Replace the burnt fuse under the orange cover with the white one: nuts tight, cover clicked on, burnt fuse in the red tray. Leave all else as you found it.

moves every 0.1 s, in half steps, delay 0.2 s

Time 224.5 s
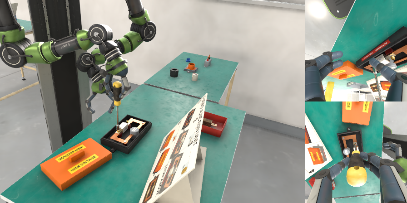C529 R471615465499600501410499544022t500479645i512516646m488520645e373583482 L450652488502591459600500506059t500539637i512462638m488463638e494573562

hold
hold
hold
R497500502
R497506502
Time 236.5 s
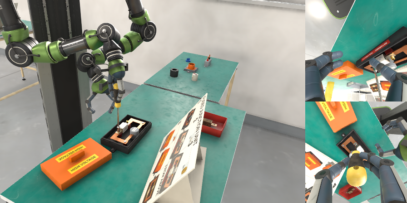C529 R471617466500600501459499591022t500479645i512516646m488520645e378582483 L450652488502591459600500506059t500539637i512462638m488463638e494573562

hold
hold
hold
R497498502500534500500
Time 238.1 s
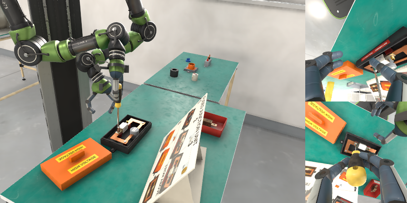C529 R471617466500600500499500600022t500479645i512516646m488520645e386580483 L450652488502591459600500506059t500539637i512462638m488463638e494573562

R496484501
R498480501
R498474501500498497500
R500464503500492497500t500529486i500479491m500479492
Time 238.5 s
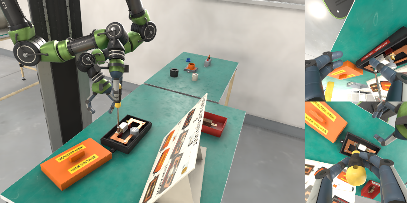C529 R471617466500600501494499600022t500478645i512516646m488520646e386581483 L450652488502591459600500506059t500539637i512462638m488463638e494573562

R500454507499480498500
R506462523500452500500
R515470538500422500500
R524480550500396500500
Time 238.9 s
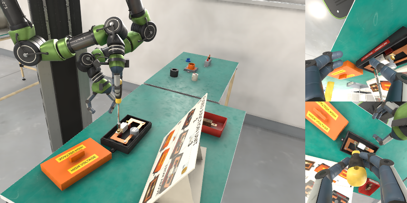C529 R471611466501600501487500599022t500479645i512516646m488520646e386581483 L450652488502591459600500506059t500539637i512462638m488463638e494573562

R527488554500382500500
R529496553500384500500
R526502550499392498500i500478490m500477491
R522510544500408497500
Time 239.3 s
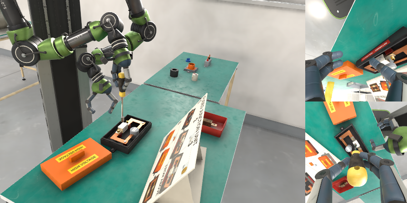C529 R475608474499600501435499576022t500479645i512516646m488520646e383581484 L450652488502591459600500506059t500539637i512462638m488463638e494573562

R517518537500426497500
R510522525502450499500
R505522514502470499500
R499516506
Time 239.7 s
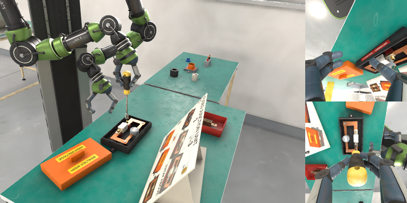C529 R480610481499600500406499534022t500479645i512516646m488520646e382582484 L450652488502591459600500506059t500539637i512462638m488463638e494573562

R497510502502494499500
hold
R496500501502498499500
hold
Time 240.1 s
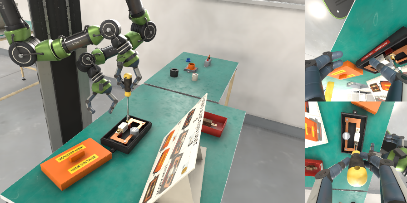C529 R480613482499600500403499525022t500479645i512516646m488520646e381582484 L450652488502591459600500506059t500539637i512462638m488463638e494573562

hold
hold
R499508498
R499518498501508502500
R497518500501548502500
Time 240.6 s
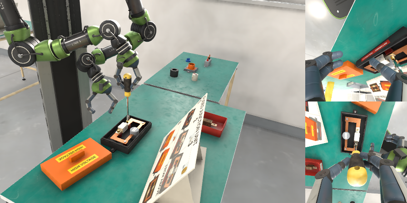C529 R480613482500600501403500525022t500479645i512516646m488520646e380582484 L450652488502591459600500506059t500539637i512462638m488463638e494573562

R494510502501596502500
R492506503500632500500
R494506505498650501500
R496506505498656501500t500527488
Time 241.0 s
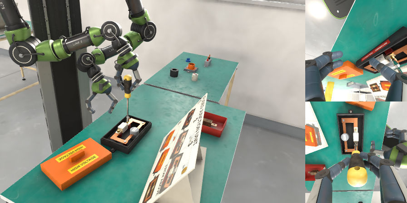C529 R480615482499600502411498545022t500480645i512516646m488520646e382581484 L450652488502591459600500506059t500539637i512462638m488463638e494573562

R498504504498650501500
R497496502497610500500
R496488501498554501500
R496488498498474501500
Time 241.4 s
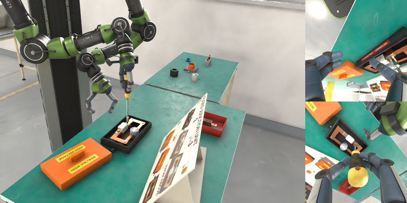C529 R480615483501600503474498597022t500480644i512516646m488520646e391579487 L450652488502591459600500506059t500539637i512462638m488463638e494573562

R498488497498410501500
R498494497498368501500
R498496497500352500500
R500498497499346498500
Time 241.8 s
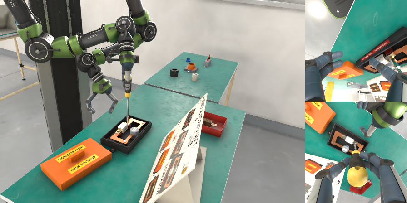C529 R480614483501600502478498598022t500480645i512516646m488520646e392579487 L450652488502591459600500506059t500539637i512462638m488463638e494573562

R502498496500352497500
R503506498499392496500
R502512499501448494500
R498514501500528497500
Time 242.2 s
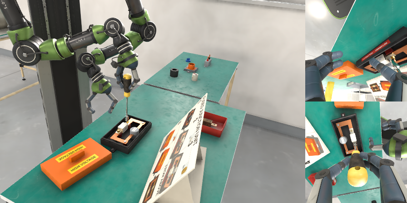C529 R479614482497600501413497548022t500480645i512516646m488520646e383581484 L450652488502591459600500506059t500539637i512462638m488463638e494573562

R494508502502592499500
R494506505500632500500
R494506505499650498500
R496506505497656500500
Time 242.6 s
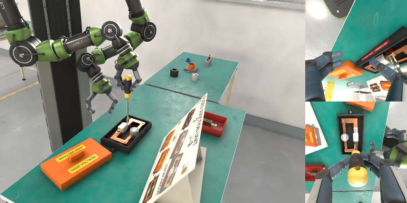C529 R480615482499600502411498545022t500480644i512516646m488520646e382581484 L450652488502591459600500506059t500539637i512462638m488463638e494573562

R497504502497652500500t500526488m500476490
R498496501498610501500
R497488500498554501500
R497488500498476501500
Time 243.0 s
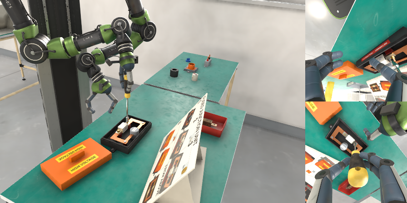C529 R479615483501600502474498596022t500480644i512516646m488520646e391579487 L450652488502591459600500506059t500539637i512462638m488463638e494573562

R498490497500412500500
R496494498500370500500
R496496495500352500500
R500496497499346498500
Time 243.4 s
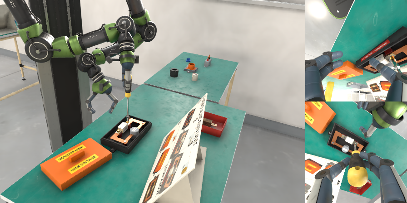C529 R480614483500600502478498598022t500480645i512516646m488520646e392579487 L450652488502591459600500506059t500539637i512462638m488463638e494573562

R502498496499352496500
R505506496499394496500
R503514498501450494500
R498514501500528497500
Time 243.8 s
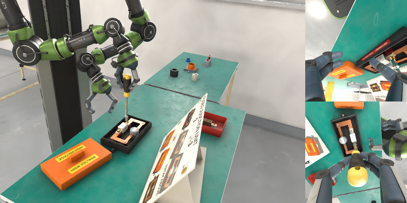C529 R479614482497600501412497548022t500480645i512516646m488520646e383581484 L450652488502591459600500506059t500539637i512462638m488463638e494573562

R494508502502590499500
R492506506500632500500
R494506505500650500500
R496506505499658498500
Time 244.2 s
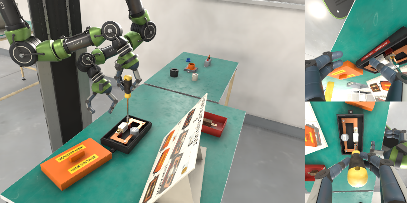C529 R480615482499600502410498545022t500480644i512516646m488520646e382581484 L450652488502591459600500506059t500539637i512462638m488463638e494573562

R498504504497652500500
R498496501497610500500
R497488500498554501500
R498488497498476501500
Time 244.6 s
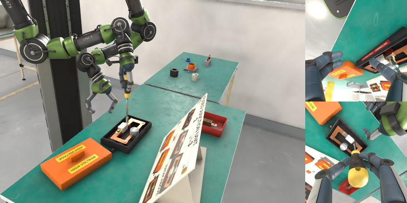C529 R479615483501600503474498597022t500480644i512516646m488520646e391579487 L450652488502591459600500506059t500539637i512462638m488463638e494573562

R498488497500412500500
R498494497500368500500
R498496497500352500500
R500496497499346498500
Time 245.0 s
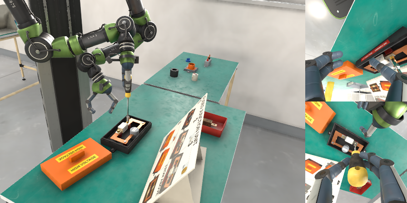C529 R480614483500600502478498598022t500480644i512516646m488520646e392579487 L450652488502591459600500506059t500539637i512462638m488463638e494573562

R502498496499354496500
R503506498499394496500
R502514499499450496500
R498514501500526497500
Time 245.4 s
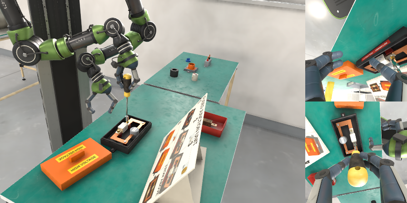C529 R479614482497600502412497548022t500480644i512516646m488520646e383581484 L450652488502591459600500506059t500539637i512462638m488463638e494573562

R494508502502590499500t500525489m500475489
R492506503500632500500
R494506505500652500500
R496506505497658500500
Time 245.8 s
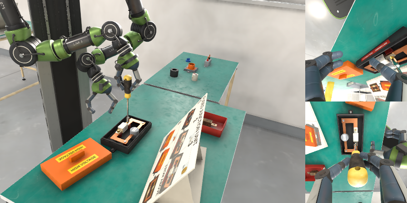C529 R480615482499600502410498544022t500480644i512516646m488520646e382581484 L450652488502591459600500506059t500539637i512462638m488463638e494573562

R498504504497652500500
R498496501497610500500
R497488500498554501500
R496488498498476501500
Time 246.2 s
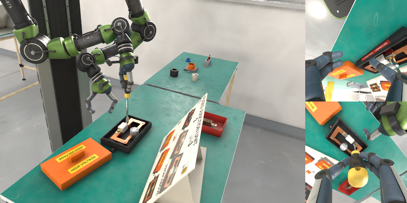C529 R479615483501600503474498597022t500479644i512516646m488520646e391579487 L450652488502591459600500506059t500539637i512462638m488463638e494573562

R498488497500412500500
R498494497500368500500
R498496497500352500500
R500498497499346498500
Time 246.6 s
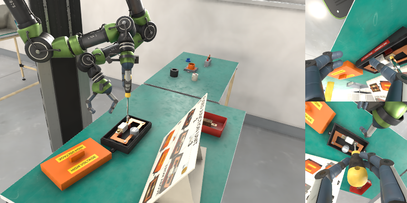C529 R480614483500600502478498598022t500479644i512516646m488520646e392579487 L450652488502591459600500506059t500539637i512462638m488463638e494573562

R502498496499354496500
R503506498499394496500
R502512499499450496500
R498514501500526497500
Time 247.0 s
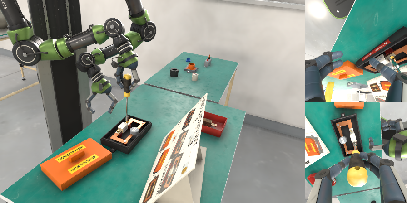C529 R479614482497600501412497548022t500479644i512516646m488520646e383581484 L450652488502591459600500506059t500539637i512462638m488463638e494573562

R494508502502590499500
R494506505502632499500
R494506505500652500500
R496506505497658500500
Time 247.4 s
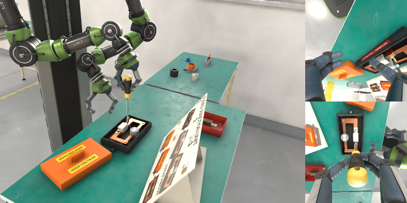C529 R480615482499600502410498544022t500479644i512516646m488520646e382581484 L450652488502591459600500506059t500539637i512462638m488463638e494573562

R497506502497652500500
R498504501497610500500
R497504500498562501500
hold
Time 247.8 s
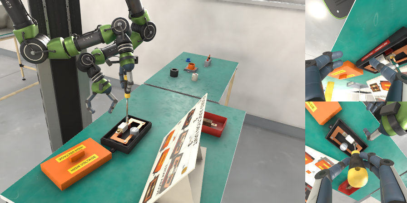C529 R479615483501600503474498597022t500479644i512516646m488520646e391579487 L450652488502591459600500506059t500539637i512462638m488463638e494573562

hold
hold
hold
R497496500
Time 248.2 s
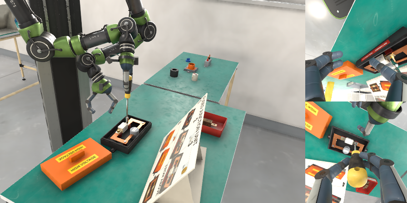C529 R480615483501600502500498600022t500479644i512516646m488520646e395578488 L450652488502591459600500506059t500539637i512462638m488463638e494573562

R497488500502494499500
R497488500502452499500
R499490498502404499500
R498494497500366500500
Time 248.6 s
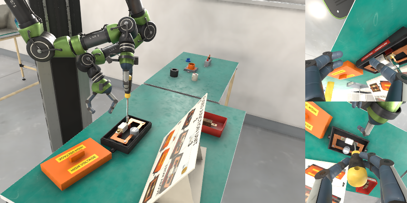C529 R480614483501600502498498600022t500479644i512516646m488520646e395578488 L450652488502591459600500506059t500539637i512462638m488463638e494573562

R498496497499352498500
R499496496500346497500
R502498496500354497500
R505506496499394496500
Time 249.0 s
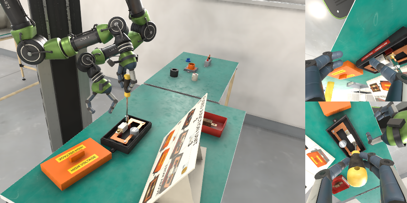C529 R479614483498600503432496573022t500479644i512516646m488520646e387580486 L450652488502591459600500506059t500539637i512462638m488463638e494573562

R504514499499450496500
R498514501500528497500
R494508502502592499500
R491506504502632499500
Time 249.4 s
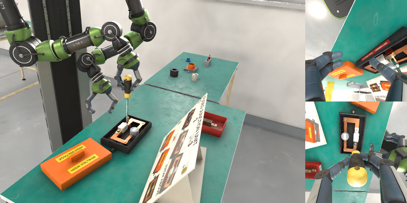C529 R480615482498600501404497528022t500479644i512516646m488520646e381582484 L450652488502591459600500506059t500539637i512462638m488463638e494573562

R494506505499650498500
R496506505497656500500
R497504502497652500500t500525490i500478489m500475488
R498496501497610500500
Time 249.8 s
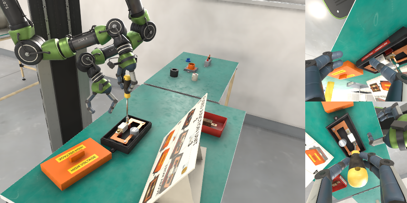C529 R479615483500600504444497583022t500479644i512516646m488520646e385581485 L450652488502591459600500506059t500539637i512462638m488463638e494573562

R497488500498554501500
R497488500498476501500
R498488497501412502500
R498494497500370500500
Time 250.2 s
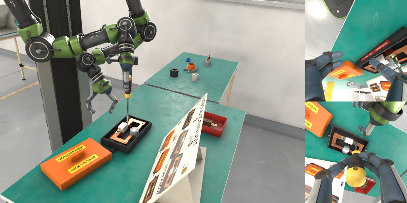C529 R480615483502600502496498600022t500478645i512515645m488519645e394578487 L450652488502591459600500506059t500539637i512462638m488463638e494573562

R498496497500352500500
R500496497499346498500
R502498496500352497500t500527489i500479491m500477490
R505506496499394496500
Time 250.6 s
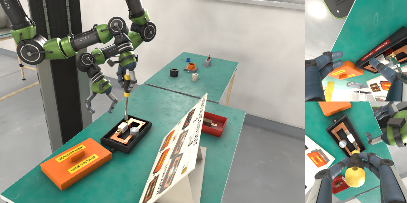C529 R479614483498600503432496574022t500478645i512515645m488519645e387580486 L450652488502591459600500506059t500539637i512462638m488463638e494573562

R502514499501450494500
R498514501500528497500
R494508502502590499500
R492506503500632500500
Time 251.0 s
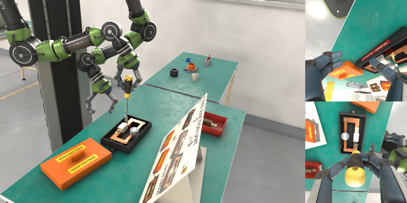C529 R480615482498600502404498528022t500478645i512515645m488519645e381582484 L450652488502591459600500506059t500539637i512462638m488463638e494573562

R494506505500652500500
R496506505497658500500
R497504502497652500500
R498496501497610500500
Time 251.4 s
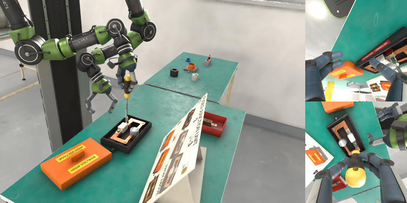C529 R479615483500600504444497583022t500478645i512515645m488519645e385581485 L450652488502591459600500506059t500539637i512462638m488463638e494573562

R497488500498554501500
R497488500498476501500
R498488497500412500500
R498494497500368500500
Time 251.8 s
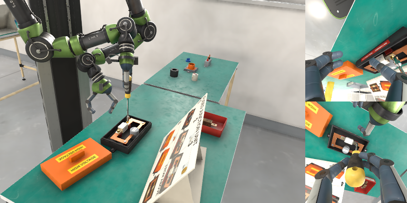C529 R480615483502600502496498600022t500478645i512515645m488519645e394578487 L450652488502591459600500506059t500539637i512462638m488463638e494573562

R498496497500352500500
R500496497499346498500
R502498496500354497500
R503506498499394496500
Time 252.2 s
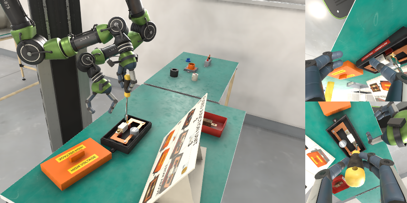C529 R479614483498600503432496574022t500478645i512515645m488519645e387580486 L450652488502591459600500506059t500539637i512462638m488463638e494573562

R502514499499450496500
R498514501500526497500
R494508502502590499500
R492506503500632500500
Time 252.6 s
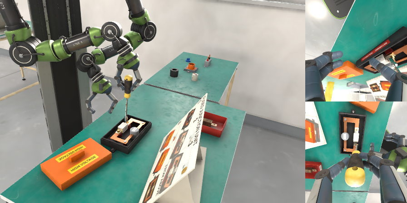C529 R480615482498600501404498528022t500478645i512515645m488519645e381582484 L450652488502591459600500506059t500539637i512462638m488463638e494573562

R494506505500652500500
R496506505499658498500
R497504502497652500500
R498496501497610500500
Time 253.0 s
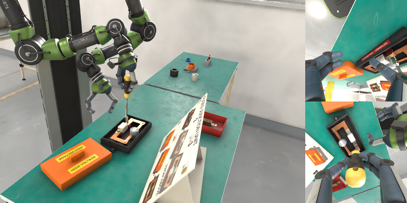C529 R479615483500600504445497583022t500478645i512515645m488519645e386581485 L450652488502591459600500506059t500539637i512462638m488463638e494573562

R497488500498554501500
R497488500498476501500
R498488497500410500500
R498494497500368500500
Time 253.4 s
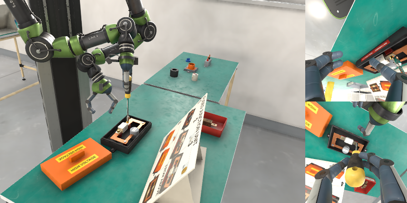C529 R480615483502600502497498600022t500478645i512515645m488519645e394578487 L450652488502591459600500506059t500539637i512462638m488463638e494573562

R498496497500352500500
R500496497499346498500
R502498496500354497500
R505506496499394496500
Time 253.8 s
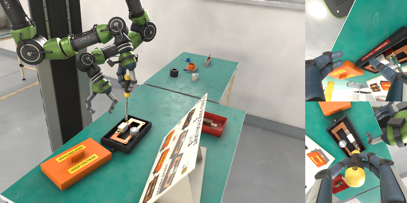C529 R479614483498600503432496573022t500478645i512515645m488519645e387580486 L450652488502591459600500506059t500539637i512462638m488463638e494573562

R502514499499450496500
R498514501500526497500
R494508502502590499500
R492506503500632500500t500528488i500480492
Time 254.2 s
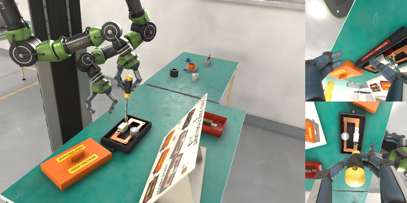C529 R480615482498600501404497528022t500478645i512515645m488519645e381582484 L450652488502591459600500506059t500539637i512462638m488463638e494573562

R494506505500652500500
R496506505497658500500
R497504502497652500500
R498496501497610500500
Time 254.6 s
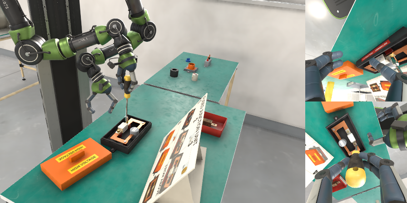C529 R479615483500600504444497583022t500478645i512515645m488519645e386581485 L450652488502591459600500506059t500539637i512462638m488463638e494573562

R497488500498554501500
R497488500498476501500
R498488497500412500500
R498494497500368500500
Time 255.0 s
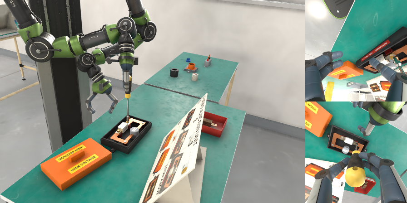C529 R480615483501600503496498600022t500478645i512515646m488519645e394578487 L450652488502591459600500506059t500539637i512462638m488463638e494573562

R498496497500352500500
R500496497499346498500
R502498496500354497500
R503506498499394496500
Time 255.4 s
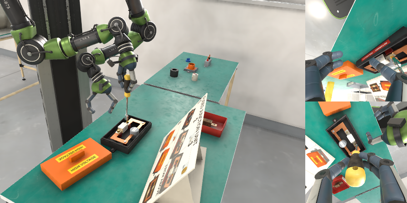C529 R479614483498600503432496573022t500478645i512515646m488519645e387580486 L450652488502591459600500506059t500539637i512462638m488463638e494573562

R502514499501450494500
R498512501500526497500
R494508502502590499500
R492506503500632500500
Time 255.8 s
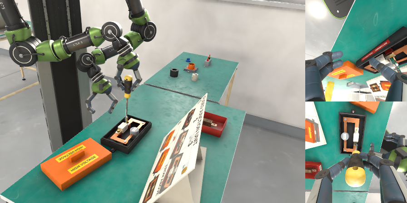C529 R480615482498600502404497528022t500478645i512515646m488519645e381582484 L450652488502591459600500506059t500539637i512462638m488463638e494573562

R494506505499652498500
R495506504497658500500
R497506502497652500500
R498504501497610500500
